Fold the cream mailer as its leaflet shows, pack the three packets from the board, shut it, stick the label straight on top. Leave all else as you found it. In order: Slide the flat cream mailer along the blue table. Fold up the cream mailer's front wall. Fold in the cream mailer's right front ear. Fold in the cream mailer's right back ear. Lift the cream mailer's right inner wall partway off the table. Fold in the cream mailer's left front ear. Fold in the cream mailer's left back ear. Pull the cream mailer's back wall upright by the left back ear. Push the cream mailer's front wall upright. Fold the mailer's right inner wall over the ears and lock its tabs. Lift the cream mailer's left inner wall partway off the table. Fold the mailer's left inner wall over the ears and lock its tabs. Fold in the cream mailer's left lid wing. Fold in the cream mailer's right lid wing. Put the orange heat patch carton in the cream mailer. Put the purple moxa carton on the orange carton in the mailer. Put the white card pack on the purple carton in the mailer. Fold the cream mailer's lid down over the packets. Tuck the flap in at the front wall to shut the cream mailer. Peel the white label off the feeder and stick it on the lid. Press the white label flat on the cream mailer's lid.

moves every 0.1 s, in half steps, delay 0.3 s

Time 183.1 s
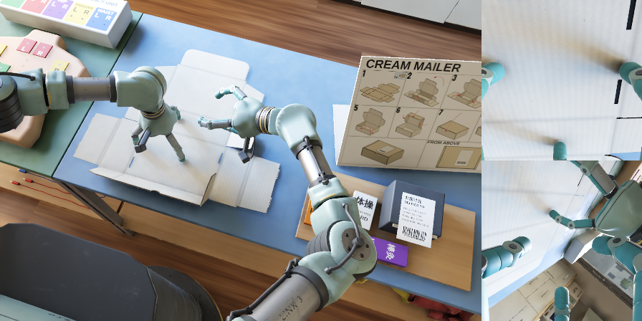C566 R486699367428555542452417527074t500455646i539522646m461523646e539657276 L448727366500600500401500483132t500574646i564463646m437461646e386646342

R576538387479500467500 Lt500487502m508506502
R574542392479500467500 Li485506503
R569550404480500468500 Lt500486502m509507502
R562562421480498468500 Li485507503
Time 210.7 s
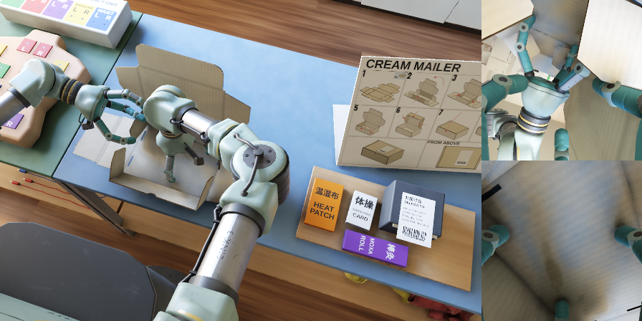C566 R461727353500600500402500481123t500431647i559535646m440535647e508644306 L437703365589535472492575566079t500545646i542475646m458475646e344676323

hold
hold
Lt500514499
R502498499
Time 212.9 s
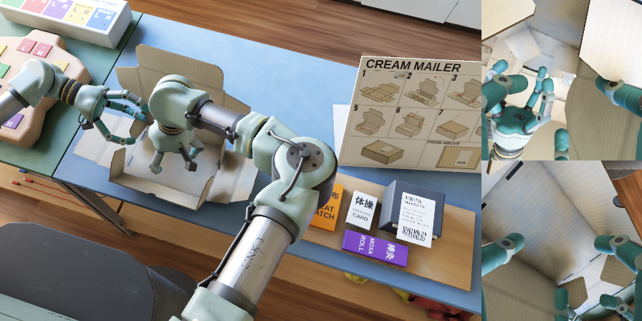C566 R457704343478598502402478501081t500449647i541523647m459524647e522632301 L436702364589535472492574567082t500549647i542475646m458475646e344676323

R463498428507528544500t500515498i487493497m513493497
R459504427509526543500t500499501i509505502m491505502
R458510429509526543500m492504501
R460524443510522541500 Lt500514500
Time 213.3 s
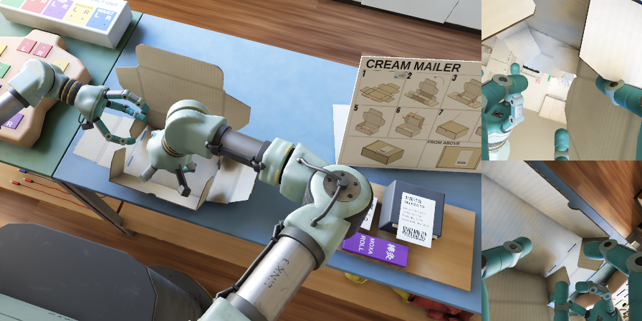C566 R451699332455589511413454517061t500457646i531518645m469518646e536638289 L437702364589535472492574567082t500549646i542475646m458475646e344675323

R462542459510518539500t500498500
R468566483510514533500
R473582500508510527500
R485558519506506519500
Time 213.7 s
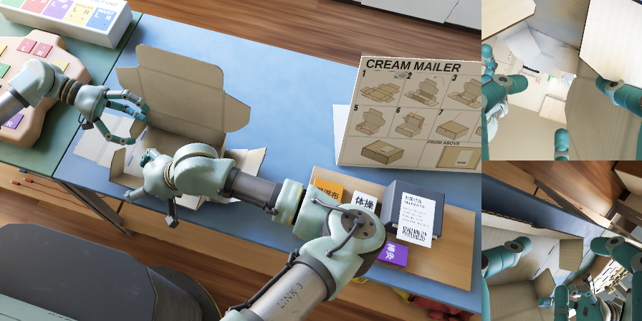C566 R445701323441578521426437524072t500455647i538522647m462522647e541647280 L437702364589535472492574567082t500549647i542475646m458475646e344675323

R499524532t500496501 L498518494496502499500t500513499
R506488542 L497524489507506496500t500512499
R513472544 L489532478520512490500
R516472545t500499500 L486538473530516482500t500512499
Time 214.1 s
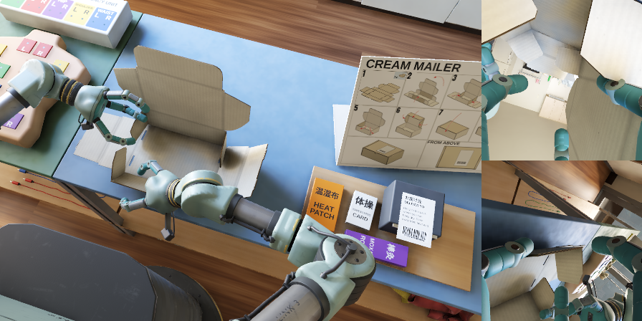C566 R441711323432568527437427525072t500456647i539522647m461522647e540661271 L437702364589535472492574567082t500550647i542475646m458475646e344676323

R515478542 L481542472533518477500
R512486532 L480544475531518472500
R505490517 L479544479529518470500
R500492494 L483540484520514477500
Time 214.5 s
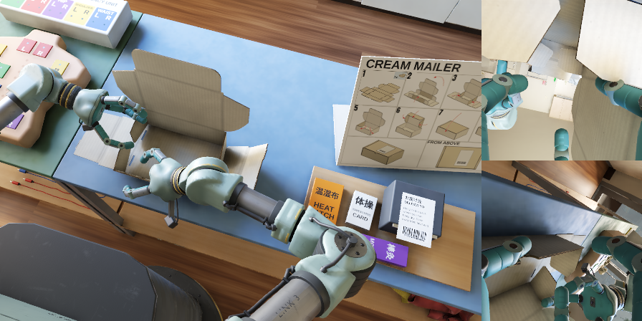C566 R443708330431567527438426525074t500454647i539522647m461522647e540659273 L435704362590534471500565576081t500548646i542475646m458475646e343677321

R499488469 L489534491509510487500t500516500
R514466456t500501500 Li506501501
R535438456499500498500 Lt500516500i510502501
R566422463499498496500 Lt500516500i513503501
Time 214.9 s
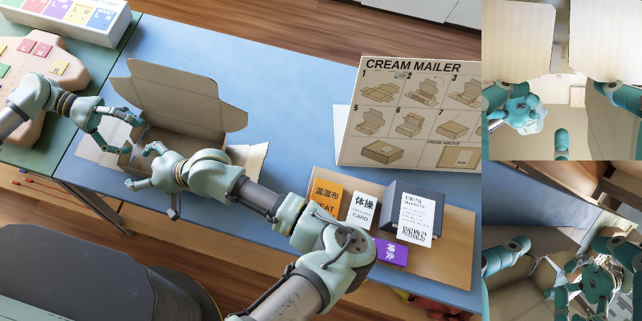C566 R443706332431567527438426525074t500454647i539522647m461522647e540657275 L432706360592526469515550586077t500547646i535473646m458475646e344682317

R593426470498498492500 Lt500516500i515503501
R613438474495498489500 Li516503500
R624448475494498487500 Li516501500
R630458481493498485500 Lt500516499i517501499
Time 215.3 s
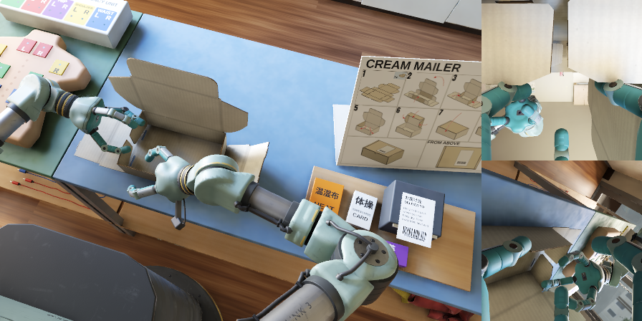C566 R449698325432568527437426525074t500455647i539522647m461522647e545652271 L432706359592525469517548586077t500548647i533473646m458475646e345683317

R631468485493498485500 Li518501499
R632480493493498483500 L498530492i519501499
R632492500493498483500 Li520501499
R633504510492498481500 Li521502499
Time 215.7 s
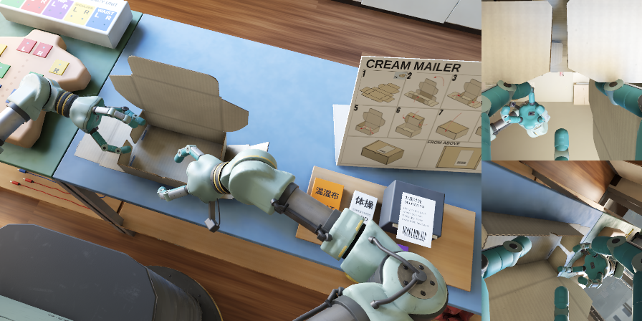C566 R469690322436573525432432526074t500455647i539522647m461522647e555640260 L432706360592525469517548586078t500549647i535474647m458475646e345682317

R631516519492498481500 Li521502499
R631528525492498480500 Li522503499
R630536529491498478500 Li522503499
R631542531491498478500 Lt500514499i523503498
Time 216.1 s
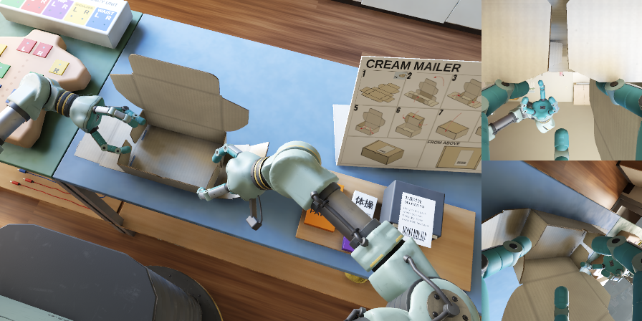C566 R490690322443579522426439528074t500455647i539522647m461522647e560633251 L432706360592525468517548586080t500550647i537473646m458475646e345682318

R624542531491498478500 Li523504498
R593532524495498483500 Li524504498
R554518513 Lt500513499i524504497
Li524504497
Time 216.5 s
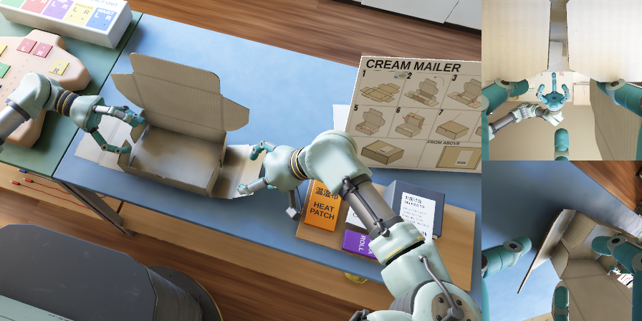C566 R511695326452586517419449530074t500455647i539522647m461522647e560632250 L432706360592525468516549586081t500550647i539474647m458475646e345682318

Lt500512499
Li524503497
hold
Lt500511499i525502497
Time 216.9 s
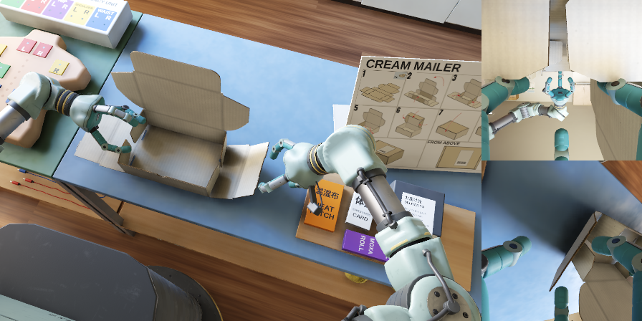C566 R520699328457589515416454530074t500455647i539522647m461522647e560633252 L433705360591525468516549586082t500551647i540476647m458475646e345682318

Lt500510500
hold
R497498503 Li526501497
Lt500510500
hold
Lt500509500i526501496
hold
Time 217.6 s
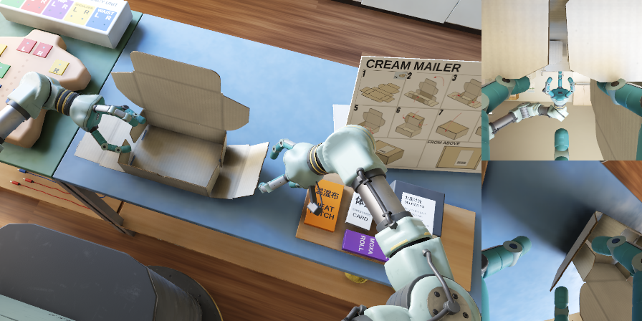C566 R520699328457589515416454530074t500455647i539522647m461522647e560633252 L432706360591525468516549586081t500550647i541477647m458475646e345682318

Li526501496
Lt500509500i527501496
R502502508500498500500
R512508519500494500500
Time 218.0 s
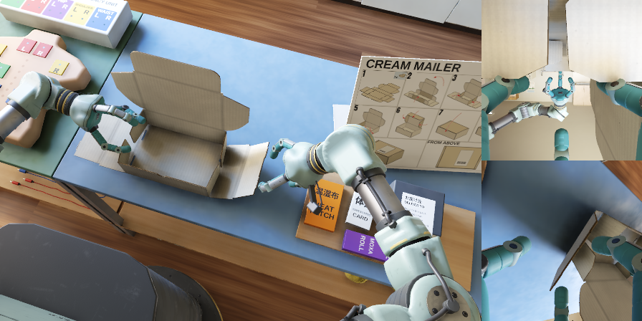C566 R520699328457589515416454530074t500455647i539522647m461522647e560633252 L432706360591525468516549585081t500550647i541476647m458475646e345682318

R515524529499492498500 Lt500508500i527500496
R513550528499492496500
R498564521498494494500
R482558516498498494500
R463536515e485512532
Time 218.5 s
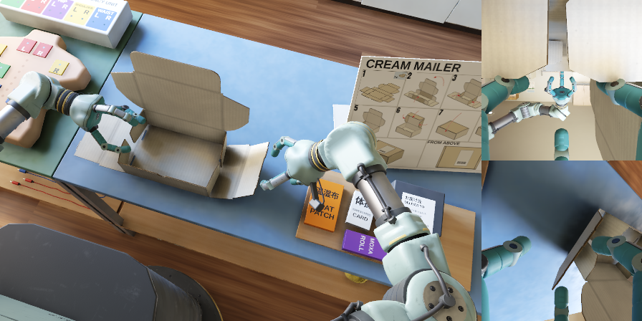C566 R522700330457589515416454528074t500455647i539522647m461522647e559634254 L432706360591525468516550585082t500550647i541476647m458475646e345682318

R446510516
R433488520 Li527500496
R425472523501500502500 Lt500508500
R420466524502500506500 Li528500496
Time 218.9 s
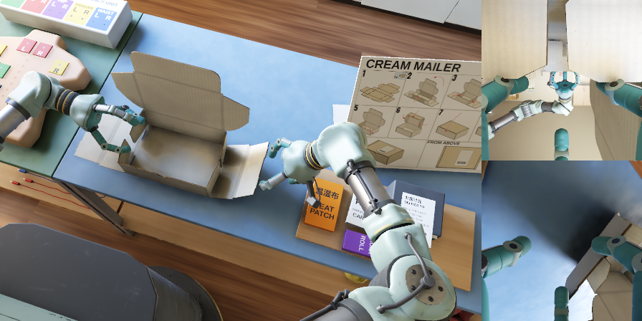C566 R519709334459590513414457527074t500455647i539522647m461522647e556638260 L432706360591525468516550585081t500549647i542476647m458475646e345682318

R416462526503500510500
R414466526503500511500
R410476527505500515500
R410488527505500517500i500501500
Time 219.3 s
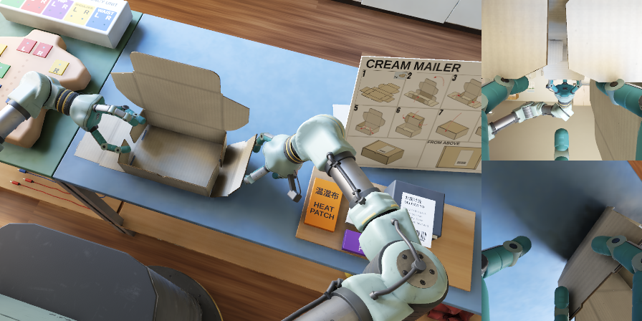C566 R510707337458590513414456526074t500455647i539522647m461522647e554637264 L432706360591525468516550585081t500549647i542476647m458475646e345682318

R408502526506500519500i500502499
R411514525505500515500
R418526525503500511500
R429536522501500502500 Lt500507500
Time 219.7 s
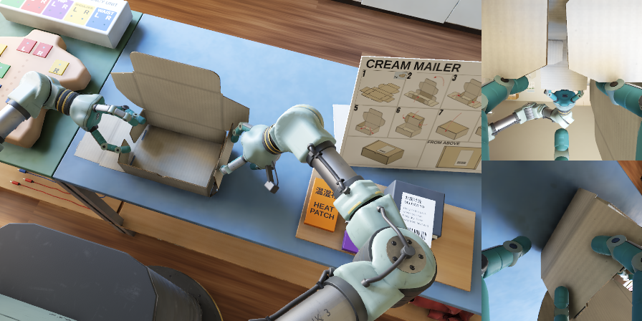C566 R496702341452586515417450525074t500455647i539522647m461522647e551638269 L432706360591525468516550585082t500549647i542476647m458475646e345682318

R446542516497500490500
R457544511493500477500i500500501m499502501
R469540507487500464500m499503501e453480566 Lt500507499
R476536505484500455500e447464575
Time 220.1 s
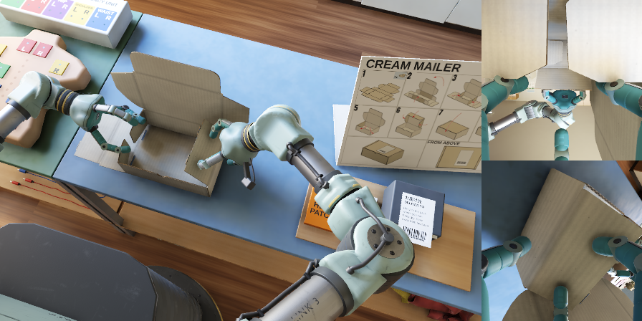C566 R482706345446583517421444524073t500455647i539523646m462520646e546643276 L432706360591525468516550585082t500549647i542476647m458475646e345682318

R483534505485500450500i500499500m500502500
R487528504486500454500
R493520504 Lt500508500
R497510503495500483500m500499500
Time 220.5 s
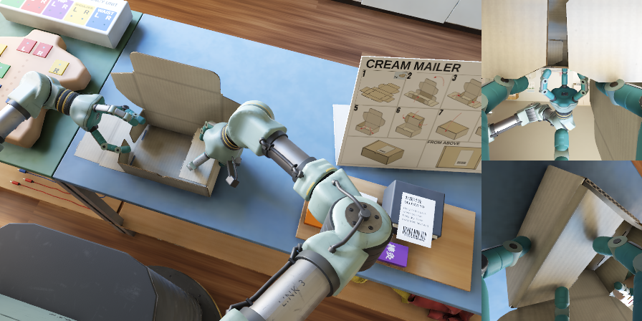C566 R478712346459590512414457527075t500455647i539523647m461523647e541641283 L432706360591525468516550585081t500549646i542476647m458475646e345682318

R500504500 Lt500508501
Rm500498500
Rt500501499
Li528501495
